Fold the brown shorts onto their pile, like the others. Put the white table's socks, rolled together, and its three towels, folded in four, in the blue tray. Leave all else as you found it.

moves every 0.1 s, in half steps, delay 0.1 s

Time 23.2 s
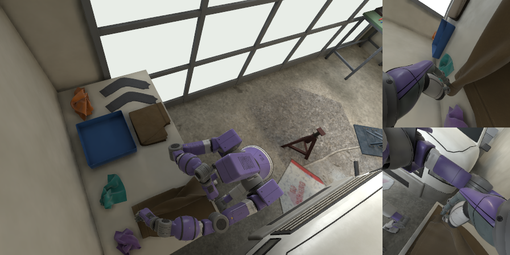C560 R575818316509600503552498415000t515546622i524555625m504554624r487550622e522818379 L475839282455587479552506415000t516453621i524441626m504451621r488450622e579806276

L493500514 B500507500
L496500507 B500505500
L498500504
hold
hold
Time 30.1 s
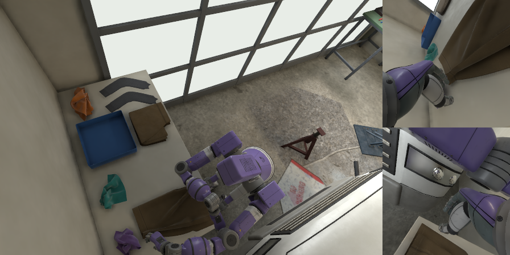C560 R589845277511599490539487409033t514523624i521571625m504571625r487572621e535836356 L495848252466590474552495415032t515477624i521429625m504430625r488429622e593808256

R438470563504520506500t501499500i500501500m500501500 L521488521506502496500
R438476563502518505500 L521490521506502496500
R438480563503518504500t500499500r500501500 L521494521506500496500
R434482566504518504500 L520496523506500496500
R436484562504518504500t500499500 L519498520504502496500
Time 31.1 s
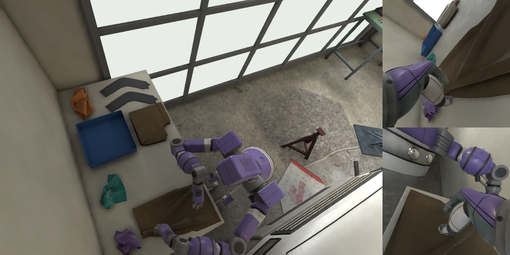C560 R553834311501600494499494400037t515521624i521573625m504573625r487574622e524826398 L507845265472595485550500413032t515477624i521429625m504430625r488429622e603809246

R427492553507532499500t500498500i500501500m500501500r500501500 L529508523506502492500e514508489
R422492553507532499500t500499500i500501500 L528512520508502493500e512510490
R423492551504532500500t500499500i500501500m500501500r500501500 L525512517508502493500
R425496548504532500500 L520514514505504494500
R426498546504534500500 L513518511505504494500
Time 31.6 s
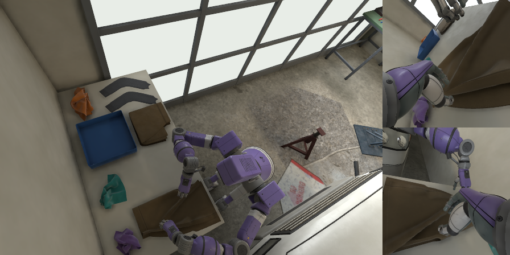C560 R535832324501600498473498404040t515519624i521574625m504574626r487575622e526823411 L514847270477597490549502413032t515477624i521429625m504430625r488429622e606811244

R426500541503534499500 L508528506504502496500
R428500538502532501500 L505538503
R443500530502524501500 L502536501
R462500519502516501500 L500528500
R480500508500508500500 L500514500
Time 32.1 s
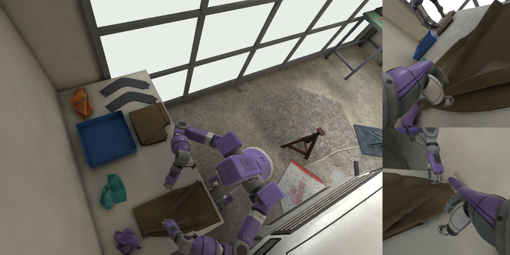C560 R517831335501600500448500415041t515519624i521575625m504575626r487575622e530820421 L516855271480598493547503412032t515477624i521429625m504430625r488429622e607815244

hold
hold
hold
Lr500502500
Lt501491498i500504499m500503499
L501500498t500499500i500501500m500502500
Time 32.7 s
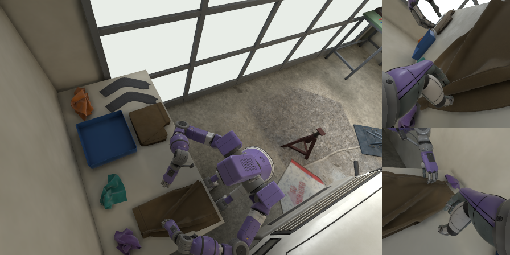C560 R515831336501600500445500417041t515519624i521575625m504575626r487575622e530820421 L516857271480598493547503412032t515476624i521429625m504430625r488430622e607816244

Lt500495500i500503500m500502500r500504500
Lt501485496i499509498m500505499r500504500
Lt500501500i499500500m500501500r500501500
Lt500495499i500503500m500503500r500504500
Lt499507503i501498502m500500501r499500500
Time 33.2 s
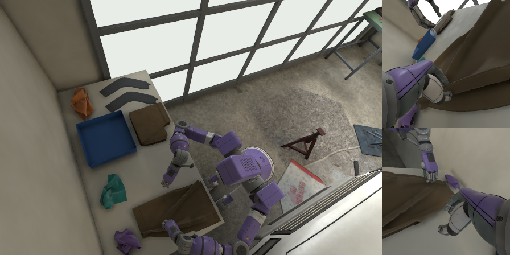C560 R515831336501600500445500417041t515519624i521575625m504575626r487575622e530820421 L517857271480598493547503412018t516468623i520434625m504434625r488434622e607816244

Lt500499500i500501500m500501500r500503500
Lt501489497i500507498m500505499r500504500
Lt500500501i500501500m500501500r500502500
Lt501493498i500505499m500502499r500503500
Lt502484494i499510497m500505498r500503500
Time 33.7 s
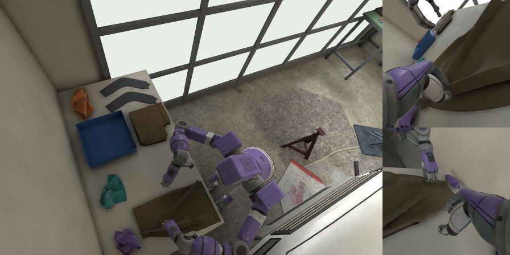C560 R515831336501600500445500417041t515519624i521575625m504575626r487575622e530820421 L517857271480598493547503412011t516464623i521438624m504437624r487438622e607816244

Lt502481492i499512496
L501500498t502480490i500513495m501507498r500502500
Lt502479489m501506498r500502500
Lt503478489i499516494m500506498
Lt502478489m500506498r500502500
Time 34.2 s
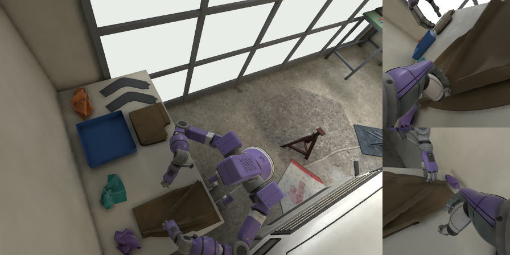C560 R515831336501600500445500417041t515519624i521575625m504575626r487575622e530820421 L517857271480598493547503412000t517456620i522442624m505442623r487442622e607816244

L501500498t503477488i499518493m500507498r500502500
Lt503476488m500507498r500502500
Lt503476487i500519492m500508497r500502500
Lt503475487i499520492r500502500
Li498520492m501508497r500502500
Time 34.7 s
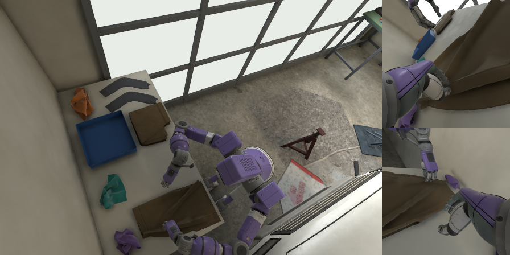C560 R515831336501600500445500417041t515519624i521575625m504575626r487575622e530820421 L517857271480598493547503412000t518455621i523442625m503444624r487445622e607816243

Lm501508497
Lt502478488i493519492m501506498r500502500
hold
L501500498502500501500i497521491m501507498
L504500493509500504500t505478487i501522490m501507497r500501500
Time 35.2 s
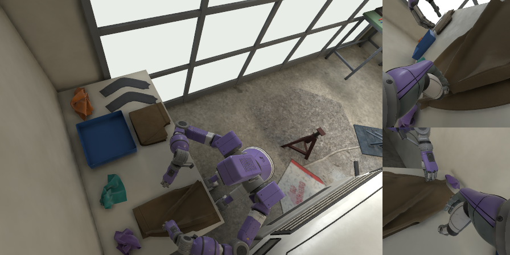C560 R515831336501600500445500417041t515519624i521575625m504575626r487575622e530820421 L517857271480598493547503412000t514450620i519442625m504446623r487448622e607816243

L506500487516500508500m501508497
L507500481522500513500i497522490r500501500
L508502479526500515500
L510502476529498514500t504477487e529530490
L510504476529498514500e526530493
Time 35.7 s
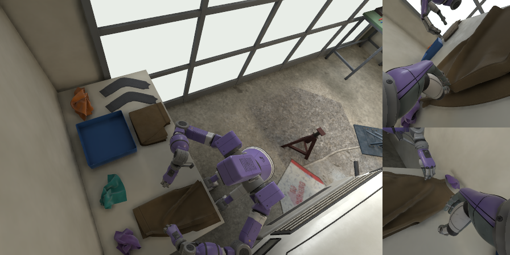C560 R515831336501600500445500417041t515519624i521575625m504575626r487575622e530820421 L518856268471595510546523414000t516451620i522442626m504447624r487449622e612822241

L508504475528500516500r500501500e526534497
L507508477528500516500i497523490
L508510475528500516500
L507512477526500515500m500508496
L505510485520500510500t503476486m500509496
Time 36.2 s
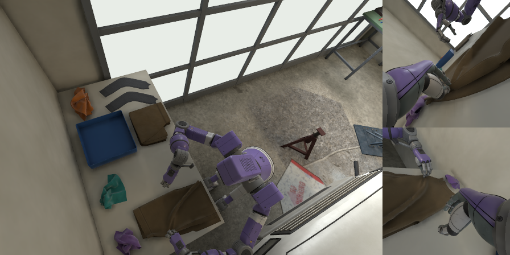C560 R515831336501600500445500417041t515519624i521575625m504575626r487575622e530820421 L520858262458585533541550424000t517451621i525443626m504446624r487450622e618831241

L503508490513500506500
L500502496507500504500r500501500
hold
hold
hold
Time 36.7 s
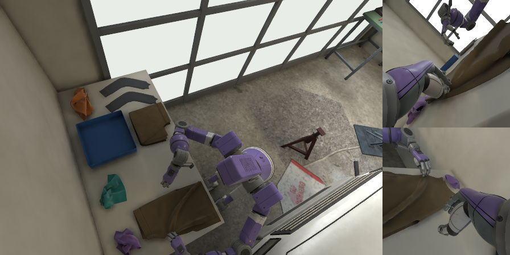C560 R515831336501600500445500417041t515519624i521575625m504575626r487575622e530820421 L520859260455580540539558428000t517450621i525443626m503447624r487450622e618835242

hold
L497500501498500499500
L495500502496500498500
L492498503496500498500
L490498502495500497500
L490498502495500497500
L490498502495500497500
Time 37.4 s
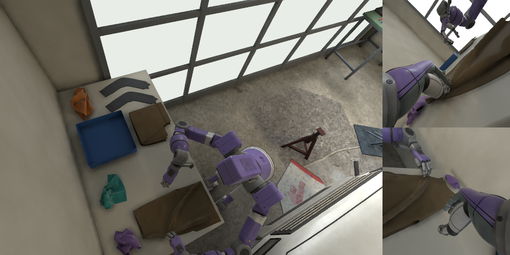C560 R515831336501600500445500417041t515519624i521575625m504575626r487575622e530820421 L519858261456581538540555427000t517450620i525443626m503448624r487451622e617834243

L490500502
L493500501498500499500
hold
hold
hold
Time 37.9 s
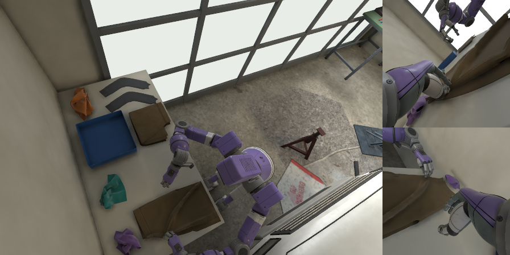C560 R515831336501600500445500417041t515519624i521575625m504575626r487575622e530820421 L517858261457583536540553425000t517450620i525443626m503448624r487451622e614832243

L500500500498500499500t502479488i495520491m501507496
Lt501492496i496513495m501502498r500496500
L500498500498500499500t499509503i494501499m501495501r500492500
L501498498498500499500t498513504i493498500
L502496496496500498500t499521504i496495499m500490501r500492500
L502496496t499514502i497498499m500496500r500497500
